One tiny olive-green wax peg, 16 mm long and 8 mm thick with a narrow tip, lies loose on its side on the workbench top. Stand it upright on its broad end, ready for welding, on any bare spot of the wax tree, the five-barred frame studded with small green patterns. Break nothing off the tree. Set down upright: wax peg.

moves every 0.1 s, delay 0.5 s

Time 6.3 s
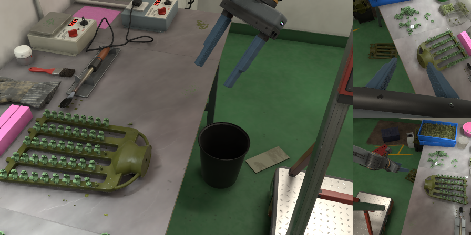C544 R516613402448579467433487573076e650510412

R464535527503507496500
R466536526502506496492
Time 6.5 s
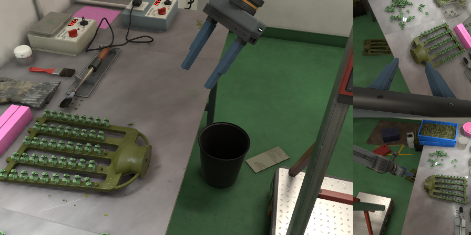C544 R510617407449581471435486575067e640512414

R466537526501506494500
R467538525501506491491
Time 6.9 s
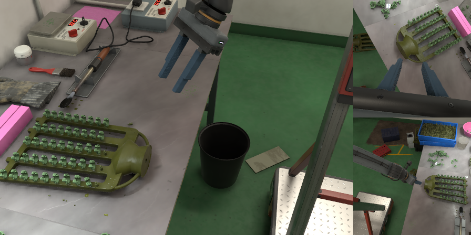C544 R493633420452586480442486581049e619519418

R471540521501506484500
R473541520502507483500
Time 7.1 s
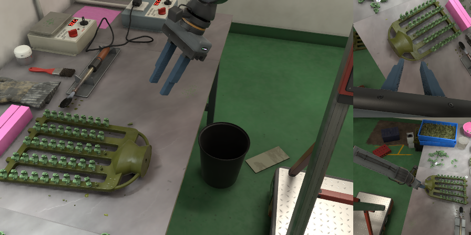C544 R485641426455587483445488583041e610524420

R477540517503508483500
R480537515505508484500
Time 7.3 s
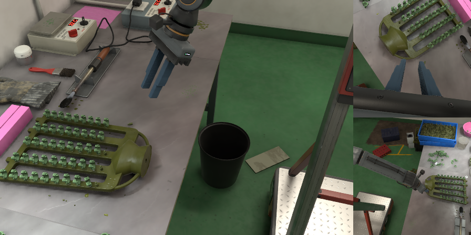C544 R479649431461591485448492585032e600532423

R484533511506508486500
R488530508506507490500
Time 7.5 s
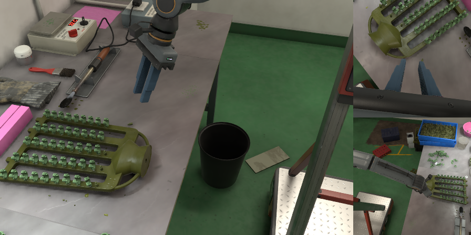C544 R472657436471595486451498587032e589542425

R493526506506506493500
R496518503505505496500
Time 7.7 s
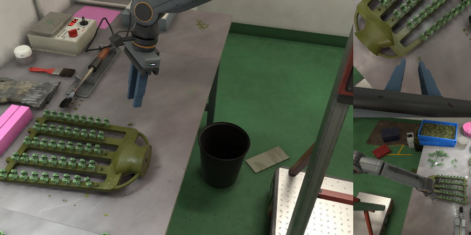C544 R467666440482598489455502589032e579555427

R498513501504503498500
hold
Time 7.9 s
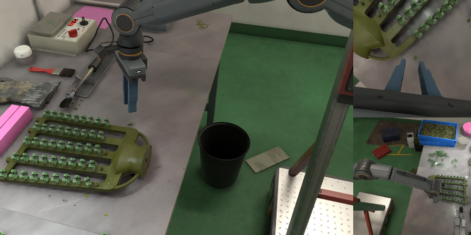C544 R463674443494600493461504592032e570571428

R499501500
hold
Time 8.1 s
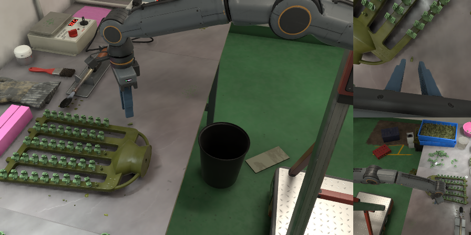C544 R462680444501600497466503594032e564587428

hold
R499506497500502500488
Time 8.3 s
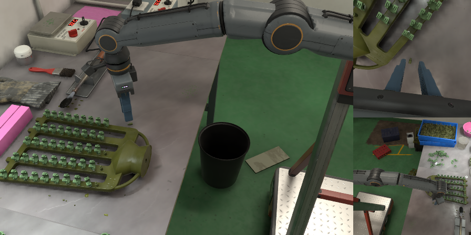C544 R461683445504600500469501595032e562596427

R498512494499503501500
R499516495
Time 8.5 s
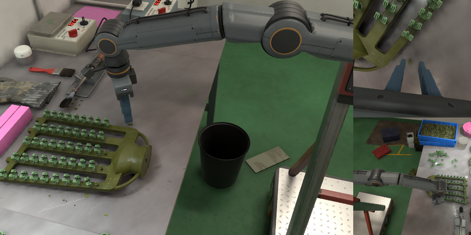C544 R461684445504600501470500595032e561599427

R500513498500501500500
R499511499
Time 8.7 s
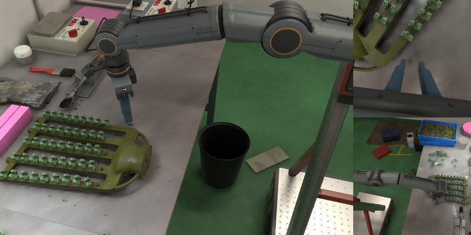C544 R461684445504600501470500595032e561599427

R499506499500501500487
R500503500
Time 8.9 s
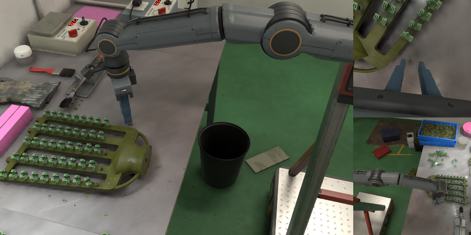C544 R461685445504600501471500596032e561599426

hold
hold
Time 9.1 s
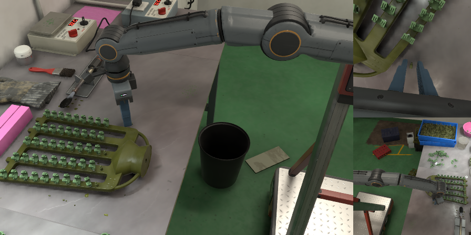C544 R460689443503600500472500596020e561600426

hold
hold
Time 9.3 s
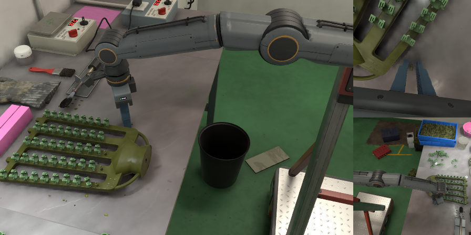C544 R460691443503600501473500596010e561603426

R501496500
R501490499499499500500
R505479497494495500500
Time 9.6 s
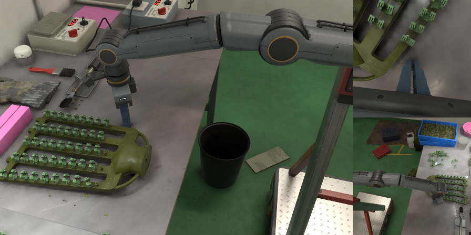C544 R460691443503600501473500596006e561603426

R510471496487491499500
R515467494479487499500
R517471491474484500500
R517475490471483504500
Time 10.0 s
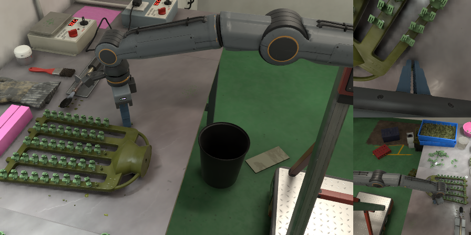C544 R460691443503600501473500596006e561603426

R513479489469484507500
R507484489469487511500
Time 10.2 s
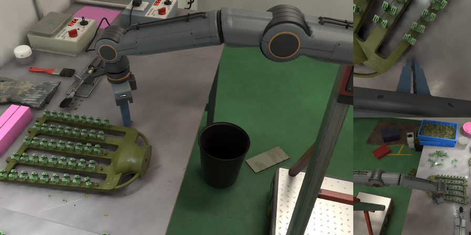C544 R461688442504600497470503595006e561599427

R502488489470489514500
R496488490471492518500
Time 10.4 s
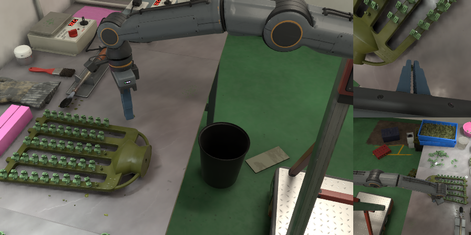C544 R464681441505599485462516591006e562596431

R490493489472494520500
R483495489474498523500
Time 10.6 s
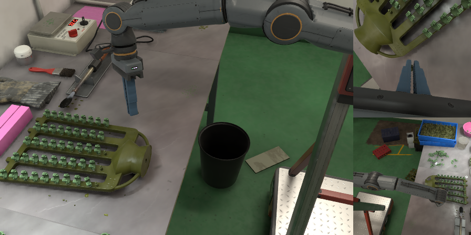C544 R467675439506594466451532581006e564594436

R478497488476502525500
R480500486479506527500
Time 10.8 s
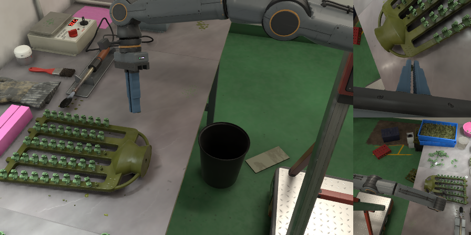C544 R469672437504585447441544567006e565596442

R486504484482509528500
R490506483485511527500
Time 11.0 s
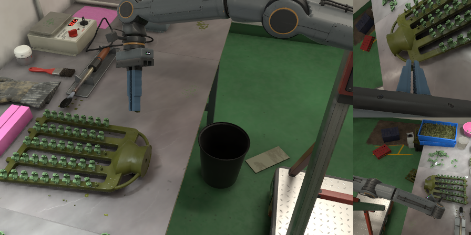C544 R468669435498573432431548554006e567598447

R491509484489513524500
R492511484493513519500
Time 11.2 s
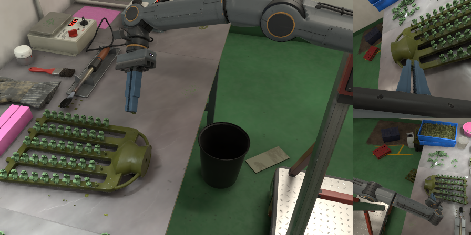C544 R465668433489558419422546543006e567602450

R493511487496511514500
R494511489498508510500
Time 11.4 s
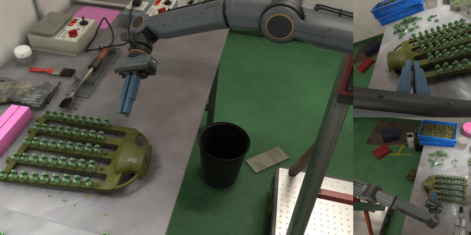C544 R461668430477542412416537540006e568603452

R496508491499505507500
R497504495499503503500
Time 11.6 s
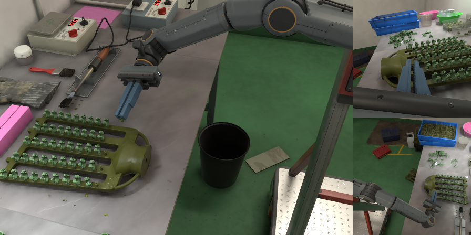C544 R458669426464526411413524543006e569599452

R499502499
R500500500500500500500
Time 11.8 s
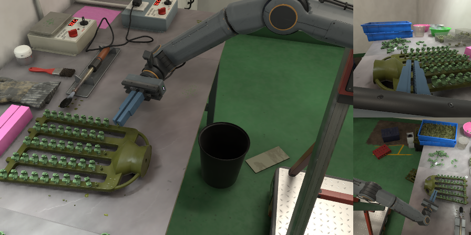C544 R457671423452515413414514550006e568597451

hold
R500500500
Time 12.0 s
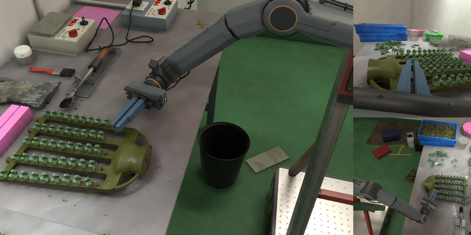C544 R455674421446510416417508555006e568598449

R500502500
R500505500
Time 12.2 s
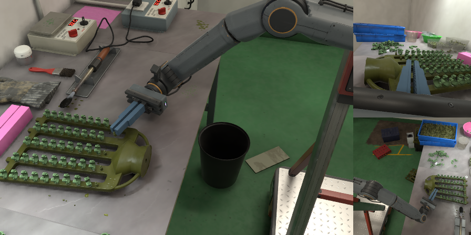C544 R455675420444508418418506557006e567598449

R499507500
R499508500
R500507500
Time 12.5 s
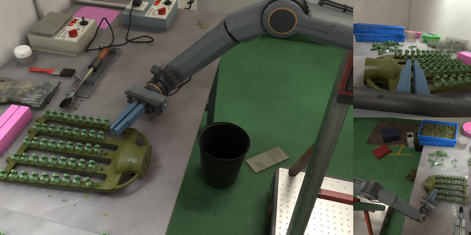C544 R455675420444508418418506557006e567598449

R500505500
R500503500
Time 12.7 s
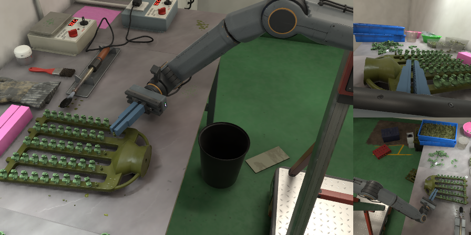C544 R454675420444508418418506557006e567599449

R500502500
R500501500
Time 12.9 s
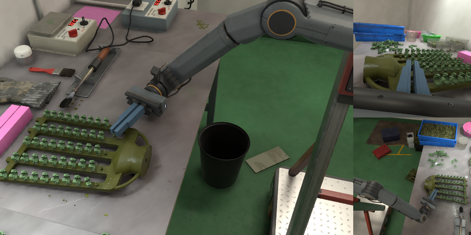C544 R454676420444508418418506557006e567600449

hold
hold
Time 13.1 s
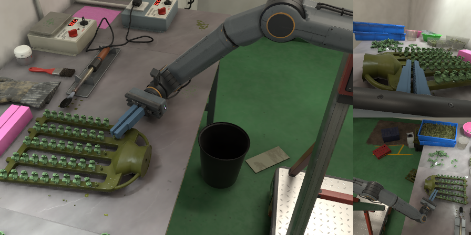C544 R454678420444508418418507557006e567602449

R500501500
R500502500501500500511
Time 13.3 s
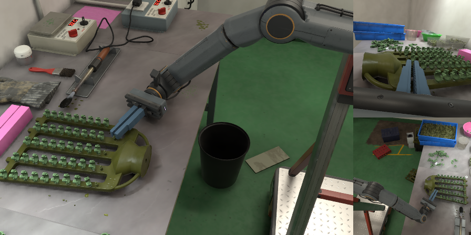C544 R454679420444508418418506557006e567602449

hold
hold
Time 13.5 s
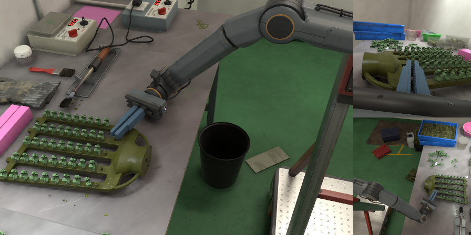C544 R454679420444508418418506557006e567603449

hold
hold
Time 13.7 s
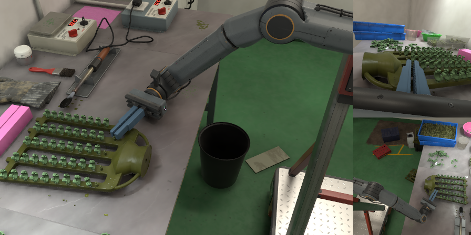C544 R454679420444508418418506557006e567603449

hold
R501499500
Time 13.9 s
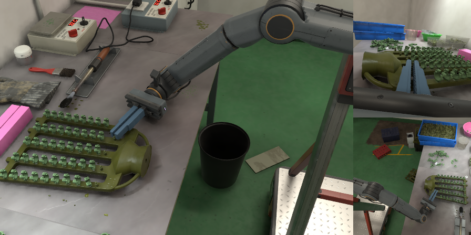C544 R454679420444508418418506557006e567603449

R502498503
R504497506
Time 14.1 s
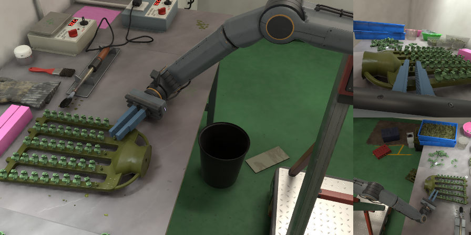C544 R454680420444508418418506557017e567603449

R505495507503500498500
R505494507506500495500
R505491508510499493500
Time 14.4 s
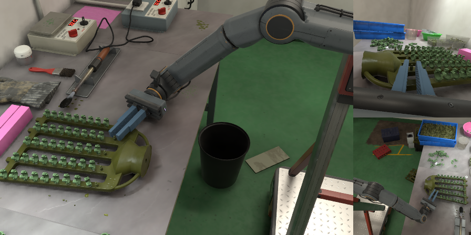C544 R454680420444508418418506557017e567603449

R506492509513499491500
R506489509515500490500
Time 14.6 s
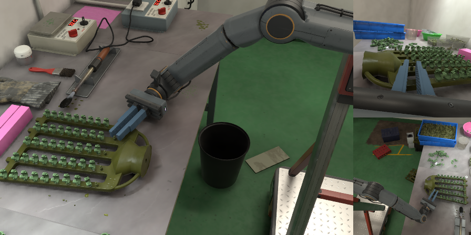C544 R454679420444509418418506557017e567602449

R507488509515500490500
R507486508515500490500
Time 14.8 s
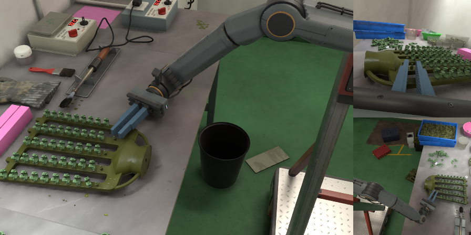C544 R456679422444510418418506557017e567600450

R506485509515500490500
R506483508515499490500
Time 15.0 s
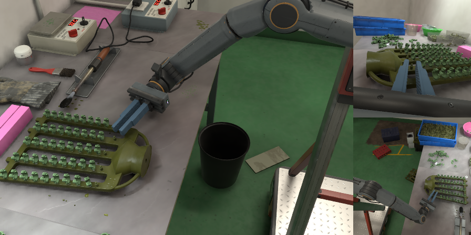C544 R457677423445518419418506557017e569594450

R506483509515499490500
R505483508513500491500
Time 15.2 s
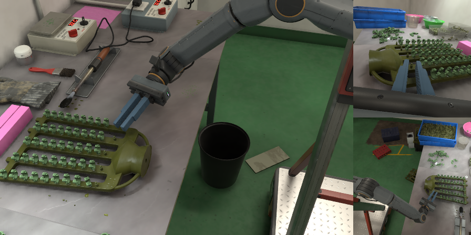C544 R458676425446527420418506557017e570586449

R504485507511500493500
R503489504508500495500
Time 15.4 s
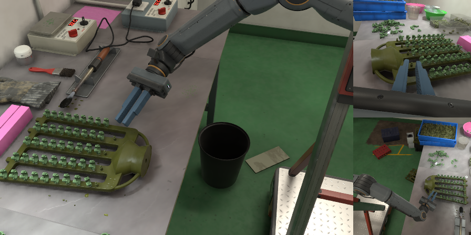C544 R459672427449542425419506559017e573578448

R502492503506500496500
hold
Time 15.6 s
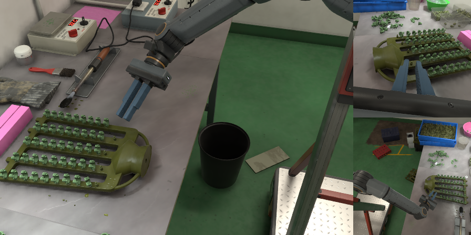C544 R461669429452553430419505559017e575571446

hold
hold
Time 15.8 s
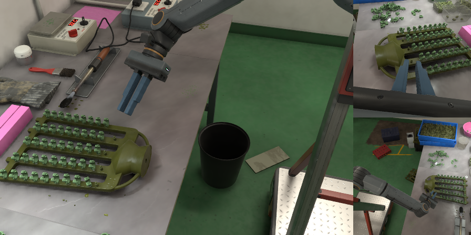C544 R462665431456562435420505559017e577566444

hold
hold
